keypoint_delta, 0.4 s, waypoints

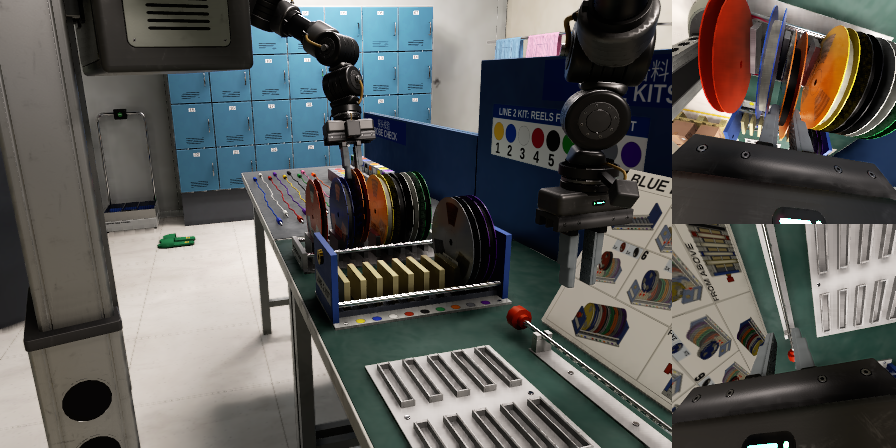R 316 271 652, 0 100 0, -97 0 -25, 22. L 33 222 1168, 9 94 -33, 97 0 25, 14. Base. Camera 413, -1 28 96, 100 3 0

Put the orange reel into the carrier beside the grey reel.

R500500499500500500500500500 L545395389496500499505500501 B500500500
